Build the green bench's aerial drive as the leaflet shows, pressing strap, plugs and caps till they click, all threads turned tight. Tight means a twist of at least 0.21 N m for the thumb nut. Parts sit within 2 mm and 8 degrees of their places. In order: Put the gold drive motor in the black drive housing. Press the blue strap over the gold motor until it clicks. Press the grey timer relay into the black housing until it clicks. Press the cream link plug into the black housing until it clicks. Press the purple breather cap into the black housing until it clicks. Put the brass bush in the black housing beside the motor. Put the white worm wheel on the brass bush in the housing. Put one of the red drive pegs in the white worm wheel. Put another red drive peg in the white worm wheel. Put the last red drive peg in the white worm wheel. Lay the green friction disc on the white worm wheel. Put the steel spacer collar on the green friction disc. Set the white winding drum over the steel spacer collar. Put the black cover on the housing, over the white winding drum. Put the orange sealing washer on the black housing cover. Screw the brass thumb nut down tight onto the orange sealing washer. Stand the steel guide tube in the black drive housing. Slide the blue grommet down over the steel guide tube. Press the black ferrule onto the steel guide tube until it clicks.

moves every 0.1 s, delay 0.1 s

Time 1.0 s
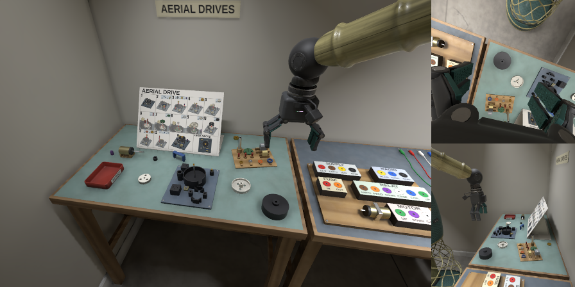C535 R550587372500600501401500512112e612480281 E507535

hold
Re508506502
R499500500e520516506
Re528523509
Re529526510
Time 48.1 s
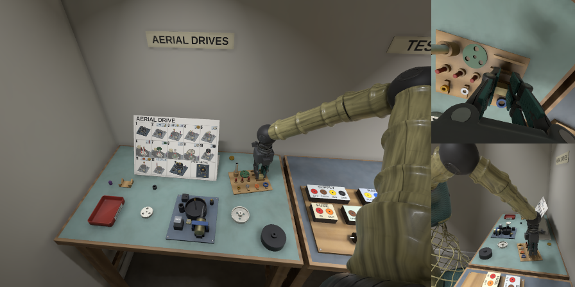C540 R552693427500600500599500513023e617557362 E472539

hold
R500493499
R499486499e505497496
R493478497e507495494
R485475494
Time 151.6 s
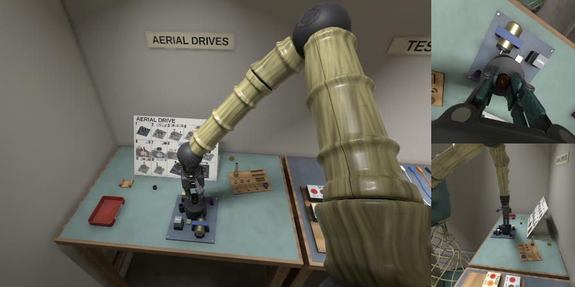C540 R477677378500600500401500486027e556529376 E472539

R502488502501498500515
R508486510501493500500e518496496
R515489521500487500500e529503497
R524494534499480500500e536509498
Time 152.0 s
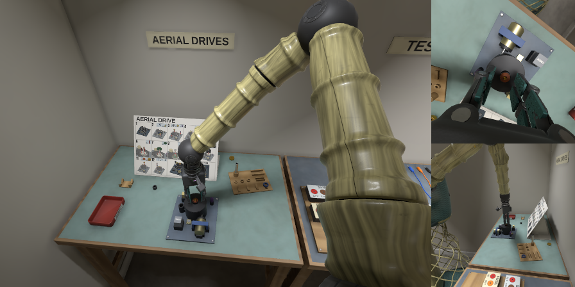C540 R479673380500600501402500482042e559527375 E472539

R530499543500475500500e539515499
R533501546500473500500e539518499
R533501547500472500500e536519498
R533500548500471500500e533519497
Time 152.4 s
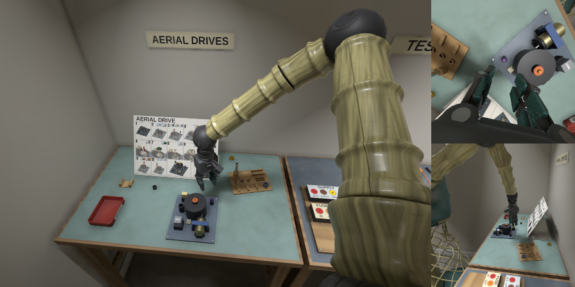C540 R490672397500600500413500450042e576532374 E472539

R533500548501471500500e530519497
R534500548501471500500e527518497
R533500547501471499500e522519498
R532500547501471499500
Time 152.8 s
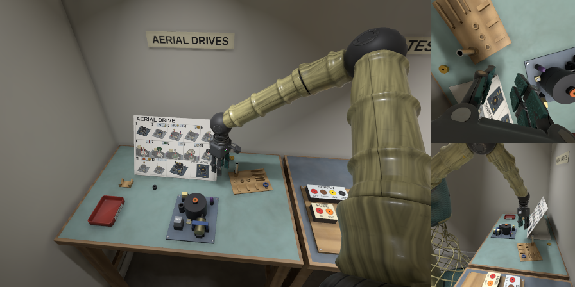C540 R505672418499600500442499418042e589541372 E473539

R531500548501471500500
R526500551500471500500
R519501553501471500500e496520507
R511506551501474500500e489523510
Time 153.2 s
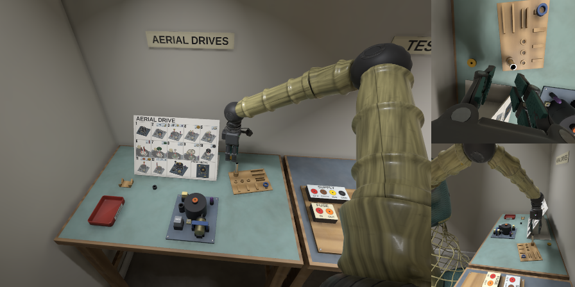C540 R519672439500600499481499402042e594549373 E473539

R506513544501478500500e483524512
R502524530501485500500e482523511
R500532515501492500500e485522509
R499533505e488519507
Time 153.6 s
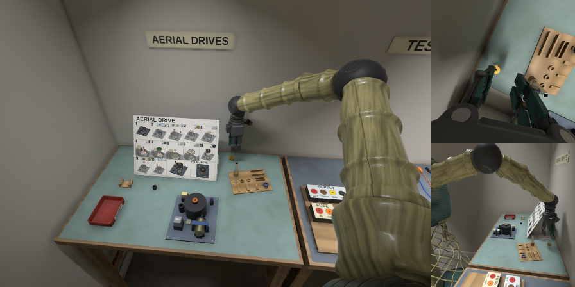C540 R523678458500600499514499401042e588559377 E472539

R498527501501499500500e492514504
R498518499e495510503
R498510499
R499505499
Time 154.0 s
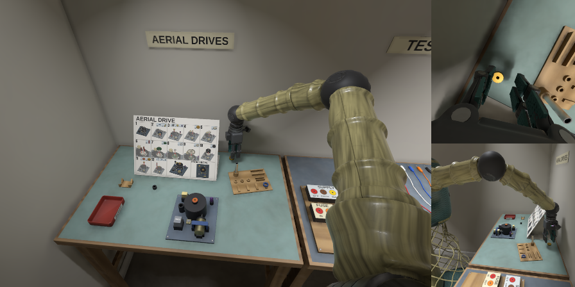C540 R523689459500600499517500401042e585566379 E472539

hold
R499499499
hold
hold
hold
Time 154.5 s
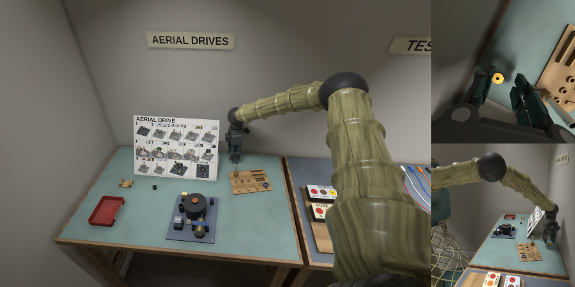C540 R523691459500600500516500401042e584567380 E472539

R497504502
R495509505
R494513506
R494514505501500499500
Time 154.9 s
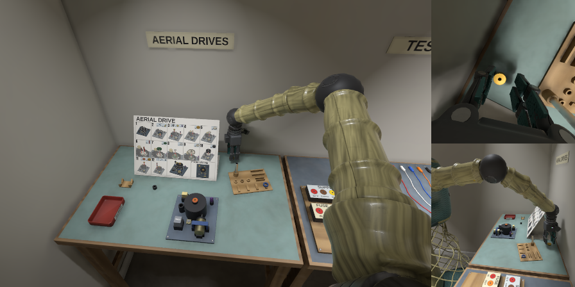C540 R521694461500600500516500401042e582568381 E472539

R497512502
R499507500
R500504499
hold
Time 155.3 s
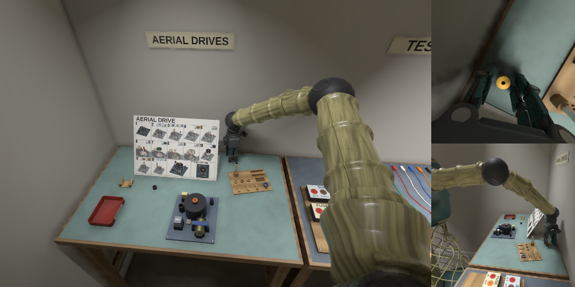C540 R520698462500600500516500401042e578571382 E473539

hold
R499499499500500500472
hold
hold
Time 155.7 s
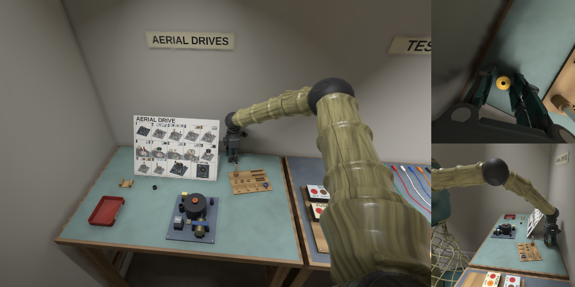C540 R520699462500600500516500401030e578572382 E472539

hold
hold
hold
R500492499
R500484499
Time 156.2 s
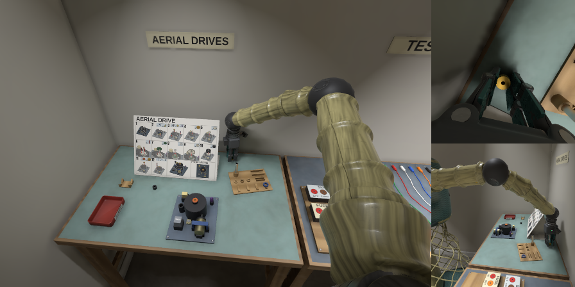C540 R520699462500600500516500401024e578572382 E472539

R499470500e510486496
R500458499e514480494
R503452494e519474491
R507454486
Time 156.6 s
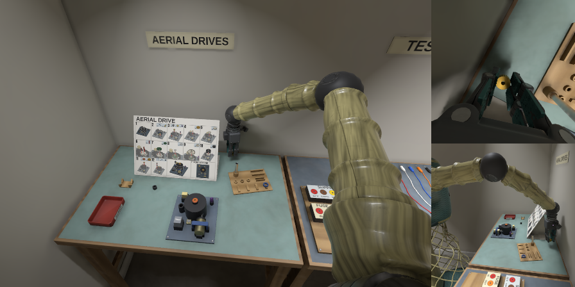C540 R520687462500600501516501401024e583566380 E473539

R514467472499499500500
R519481459499497500500
R513492450499490500500e540489480
R501497448499482500500
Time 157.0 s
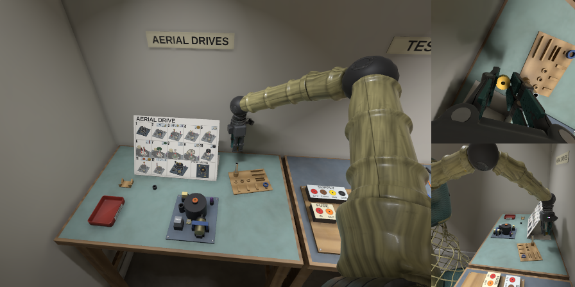C540 R526673451500600501518501402024e596554373 E473539

R488500454499475500500
R478499462499470500500
R474499466499468499500e497498501
R473499468499469500500e495498502
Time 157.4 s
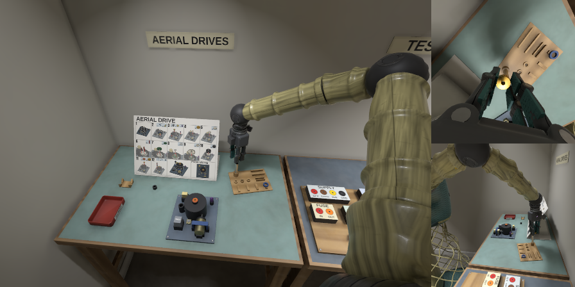C540 R522672432500600501551501414024e604551369 E472539

R474500468499469500500e493498503
R474499469500469500500e493498503
R473499469500469500500
R473498469499470501500
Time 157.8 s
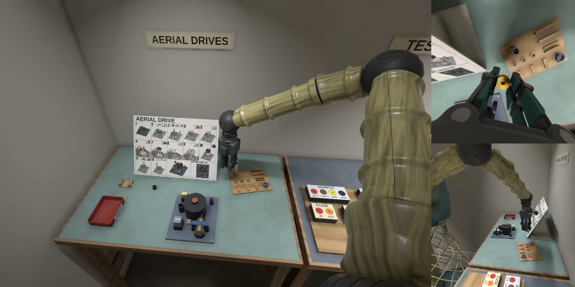C540 R511672418501600501584500446024e601550370 E472539

R474498469499470501500
R474499468499469500500e488497505
R474499468500469500500e485499506
R474499469500470500500e484498506
